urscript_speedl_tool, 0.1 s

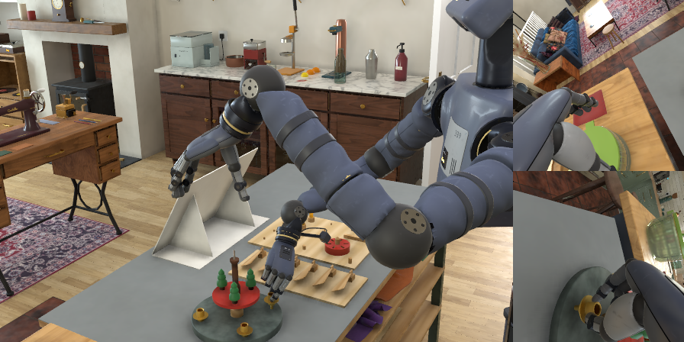R 18 866 1404, -41 91 -1, 3 0 -100, 7, tips 15 29 124, 16 58 125, 7 45 63, -10 43 56, -22 42 51. L -89 409 1011, 0 100 0, 94 0 -35, 96, tips 15 12 123, 21 -106 124, 4 -106 125, -13 -107 122, -28 -104 102. Base. Camera 930, -1 35 94, 100 3 0

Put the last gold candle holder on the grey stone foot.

speedl(in_tool([0.028, 0.008, 0.041, 0.00, 0.00, 0.00]), a=5) # right
rq_move(255) # right
set_thumb([0.000, 0.000, 0.000]) # right
set_index([0.000, 0.000, 0.000]) # right
set_middle([0.000, 0.000, 0.000]) # right
set_ring([0.000, 0.000, 0.000]) # right
set_little([0.000, 0.000, 0.000]) # right
speedl(in_tool([0.000, 0.000, 0.000, 0.00, 0.00, 0.00]), a=5) # left
rq_move(0) # left
set_thumb([0.000, 0.000, 0.000]) # left
set_index([0.000, 0.000, 0.000]) # left
set_middle([0.000, 0.000, 0.000]) # left
set_ring([0.000, 0.000, 0.000]) # left
set_little([0.000, 0.000, 0.000]) # left
set_base([0.000, 0.000, 0.00])
